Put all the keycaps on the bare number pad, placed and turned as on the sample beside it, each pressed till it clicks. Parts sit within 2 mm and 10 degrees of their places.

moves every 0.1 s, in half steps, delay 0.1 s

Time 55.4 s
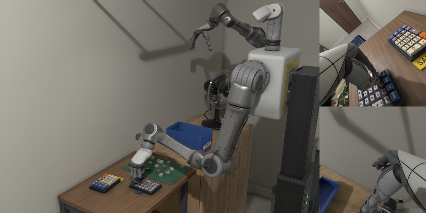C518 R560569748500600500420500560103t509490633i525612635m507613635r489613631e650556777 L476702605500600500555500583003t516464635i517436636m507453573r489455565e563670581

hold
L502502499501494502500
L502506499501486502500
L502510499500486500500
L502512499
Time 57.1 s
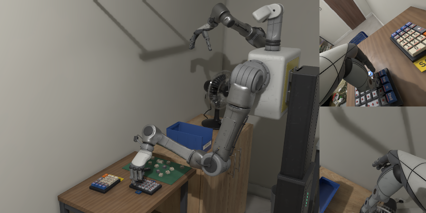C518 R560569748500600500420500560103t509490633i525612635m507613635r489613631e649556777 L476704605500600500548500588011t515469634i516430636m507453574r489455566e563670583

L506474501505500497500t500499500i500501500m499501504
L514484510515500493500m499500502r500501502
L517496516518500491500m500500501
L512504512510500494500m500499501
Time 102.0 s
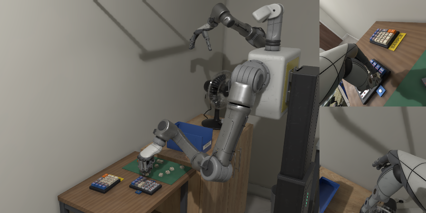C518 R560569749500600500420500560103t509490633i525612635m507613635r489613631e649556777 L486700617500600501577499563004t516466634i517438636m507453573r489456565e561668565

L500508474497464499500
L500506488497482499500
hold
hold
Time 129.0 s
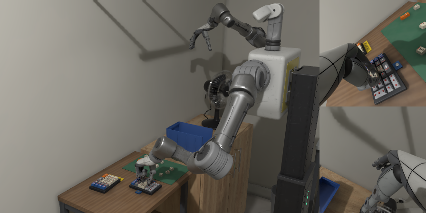C518 R560569748500600500420500560103t509490633i525612635m507613635r489613631e649556777 L486703604499600500585500447004t516465635i517437636m507453573r489455565e548633514

Li500498500
Lt500500499
Lt500502499i500495500
Lt499504499i499491500m500500502r500501502
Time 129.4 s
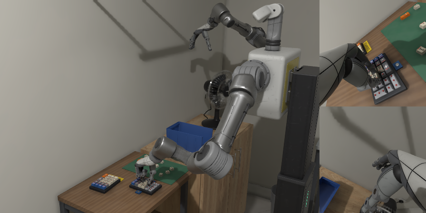C518 R560569748500600500420500560103t509490633i525612635m507613635r489613631e649556777 L486703604500600500585500447006t516467635i517437635m507453573r489455565e548633514

L502500499i499491500r500501504
L502492499t500502501i499491501m500499504r500501505
L502484499t500499501i498494501m500500502r500500504
L511484491496500490500i499500500m500500502
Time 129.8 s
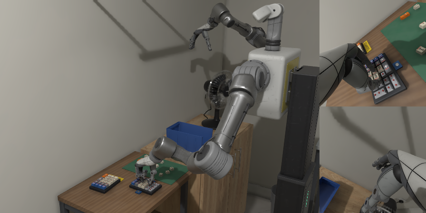C518 R560569748500600500420500560103t509490633i525612635m507613635r489613631e649556777 L486703604500600500585500447014t515471634i517428635m507453576r489456568e548632514

L521490480491500482500i500503500m499500502
L518498480491500485500m499500502r500500501
L510504489i500503500m500500502
L505510497m500500502
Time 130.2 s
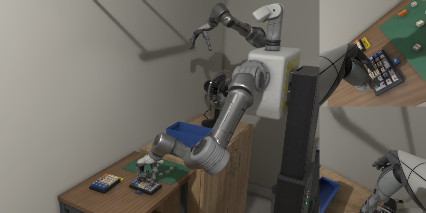C518 R560569748500600500420500560103t509490633i525612635m507613635r489613631e649556777 L490701601508600495584490447012t515469635i516428636m507453578r489456571e544627512

L504514500i500501500
L503510501
hold
hold
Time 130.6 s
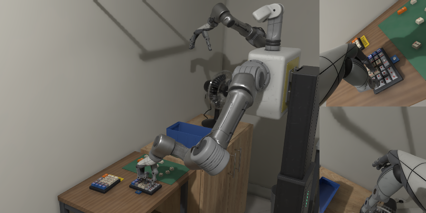C518 R560568748500600500420500560103t509490633i525612635m507613635r489613631e649556777 L490703601509599495584490447011t515469635i516431635m507453580r489456571e545628512

L504496500
L507484500499498498500
L513478518500490500500
L523478537501478502500e503540528
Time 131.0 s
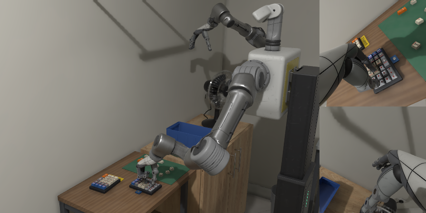C518 R560569748500600500420500560103t509490633i525612635m507613635r489613631e649556777 L490701601509599495584489448011t515469635i516430636m507453580r489456571e544627512

L541484566500460504500e517584562
L556494590501444506500e533620602
L561498603501438506500
L562498605499438506500
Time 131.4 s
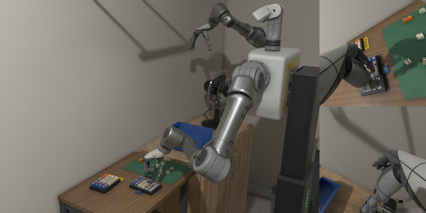C518 R560568748500600500420500560103t509490633i525612635m507613635r489613631e649556777 L498699614508600499596492473011t515469635i517430636m507453580r489456571e549644524

L562500605497436507500
L562502605497438507500e541578672
L562510600497440507500e541556665
L557522592497446507500e544536651
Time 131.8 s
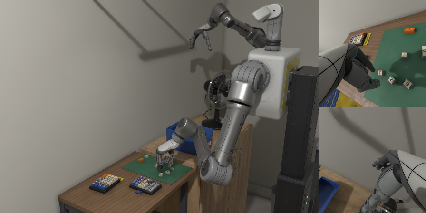C518 R560569748500600500420500560103t509490633i525612635m507613635r489613631e649556777 L511699636504600501598496520011t515469635i517430636m507453580r489456571e559665558

L542530568498460504500
L525530541497476502500
L512518516498488501500
hold
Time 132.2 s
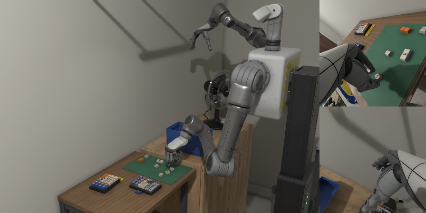C518 R561569749500600500420500560103t509490633i525612635m507613635r489613631e649556777 L520705652500600500587500549011t515469635i517430636m507453580r489456571e567671582

hold
L501500497
hold
hold
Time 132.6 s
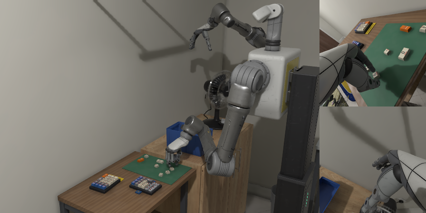C518 R560569748500600500420500560103t509490633i525612635m507613635r489613631e649556777 L520706652500600500586500551011t515469635i517430636m507453580r489456571e568671583

L496506490
L491514482
L492516484
L495512491t501497500i500502500
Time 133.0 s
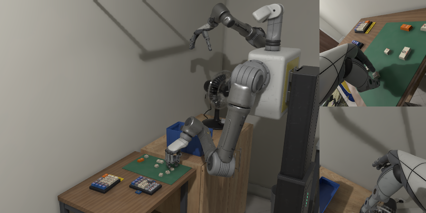C518 R561569749500600500420500560103t509490633i525612635m507613635r489613631e649556777 L519707651500600500586500550011t515469635i517430636m507453580r489456571e568671581

L498506497t501494500i500506500
L501502497500498500500t501494500
L501500497t501494500i501506500
Lt500498499i500502499
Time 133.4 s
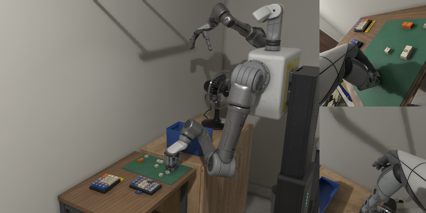C518 R560569749500600500420500560103t509490633i525612635m507613635r489613631e649556777 L518709650500600500586500551005t516465635i517434636m507453580r489456571e568671580

Lt500495498i501507498m500500499r500500499
Lm500500496r500500497
Lt501494498
Lr500500497
Lm500500497r500500497
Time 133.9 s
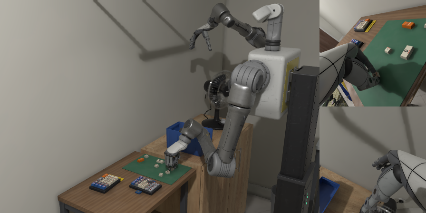C518 R560569749500600500420500560103t509490633i525612635m507613635r489613631e649556777 L518709650500600500586500551003t516464634i517436636m507453577r489456569e568671581

Lm500500497r500500497
L500500496
Lm500500498r500499498
hold
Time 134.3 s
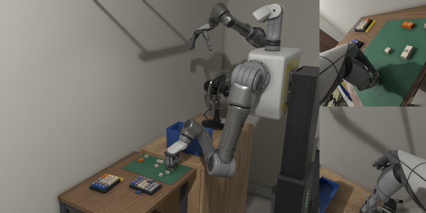C518 R560569749500600500420500560103t509490633i525612635m507613635r489613631e649556777 L518709650500600500586500551003t516464634i517436636m507453574r489456566e568671580

hold
L501484497
L501470497500502500500
L495470491500514500500e478494480
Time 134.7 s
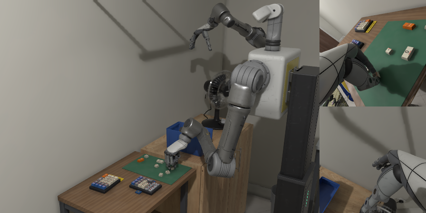C518 R560569749500600500420500560103t509490633i525612635m507613635r489613631e649556777 L518707649500600500586500551003t516464634i517436636m507452573r489455564e568671580

L488478481500532500500e467490450
L480490468502554499500e456480410
L473496456502572499500e443466378
L470498451502582499500e434446362
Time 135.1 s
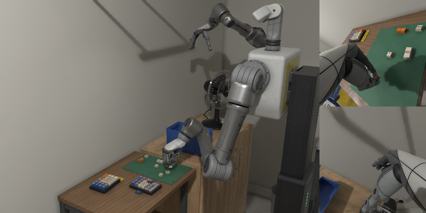C518 R560569749500600500420500560103t509490633i525612635m507613635r489613631e649556777 L515704645500600499597500523003t516464634i517436636m507452573r489455564e562669570

L470498451502584499500e431428362
L471496452502584499500e429410370
L469492453502582499500e428396380
L469488453503582498500e425380394
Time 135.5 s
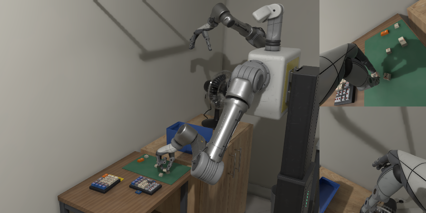C518 R560569748500600500420500560103t509490633i525612635m507613635r489613631e649556777 L508703635500600498592500461003t516464634i517436636m507452573r489455564e547654541

L471486452503584498500e424368411
L471488452503584498500e422360435
L471488452503584498500e418354462
L469490453502584499500
